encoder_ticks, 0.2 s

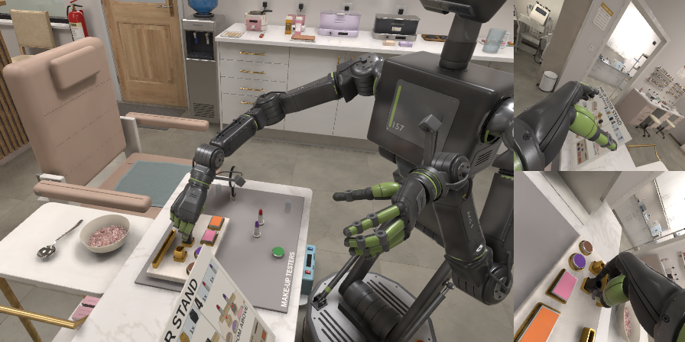R joints 55 41 -63 70 69 -40 -27, 635 -254 67, 24 -13 -96, 70 71 8, 9, tips 15 30 124, 16 63 125, 6 44 64, -10 43 57, -22 42 52. L joints 24 14 -17 140 -10 -81 95, 506 151 379, 79 -54 -29, -60 -78 -17, 96, tips 15 12 123, 21 -106 124, 4 -106 125, -13 -107 122, -28 -104 102. Torso joints 450. Base. Camera 860 415 738, -47 -69 -56, -84 55 2
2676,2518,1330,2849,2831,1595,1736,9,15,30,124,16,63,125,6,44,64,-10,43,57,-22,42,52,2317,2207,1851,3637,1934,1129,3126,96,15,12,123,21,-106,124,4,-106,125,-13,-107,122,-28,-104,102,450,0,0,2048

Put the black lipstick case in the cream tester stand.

2672,2515,1329,2844,2831,1602,1732,0,15,31,124,16,61,125,7,44,64,-10,43,58,-22,42,53,2317,2207,1851,3637,1934,1129,3126,96,15,12,123,21,-106,124,4,-106,125,-13,-107,122,-28,-104,102,450,0,0,2048
